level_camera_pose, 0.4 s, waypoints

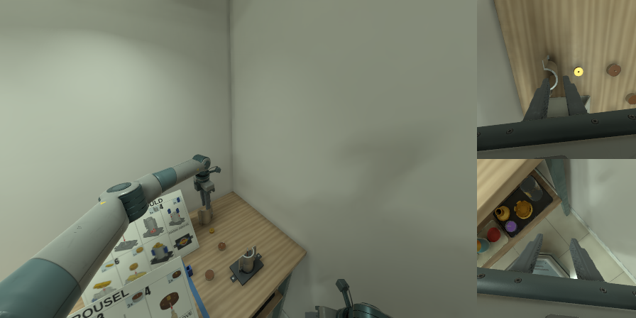R 279 764 244, -14 93 34, 96 21 -17, 56. L -175 611 653, 0 100 0, 66 0 -75, 27. Base. Camera 1547, 0 45 89, 100 0 0
R570691311486593534596521483056 L456653413500600500566500425027 B500500500

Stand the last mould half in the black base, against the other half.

L456664413500600500567500425027
